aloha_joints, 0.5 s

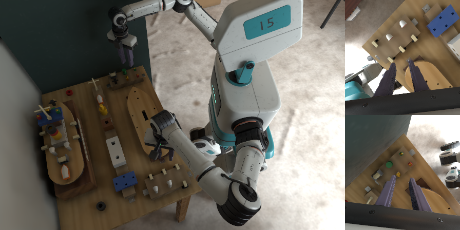R joints 127 34 -124 71 -58 90 -34, 541 -277 159, 0 0 -100, -88 48 0, 35. L joints 144 52 -123 118 -57 87 -48, 359 233 148, -1 0 -100, 97 -24 -1, 34. Torso joints 230. Base. Camera 346 599 1011, -2 -54 -84, -100 4 0
[2.511, 0.903, -2.153, 2.068, -0.993, 1.514, -0.831, 0.27, 2.224, 0.594, -2.173, 1.243, -1.011, 1.575, -0.585, 0.28, 0.230, 0.000, 0.000, 0.000]

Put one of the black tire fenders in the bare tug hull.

[2.383, 0.998, -2.167, 2.118, -1.149, 1.466, -0.467, 0.27, 2.089, 0.470, -2.177, 1.041, -1.003, 1.525, -0.289, 0.28, 0.229, 0.000, 0.000, 0.000]
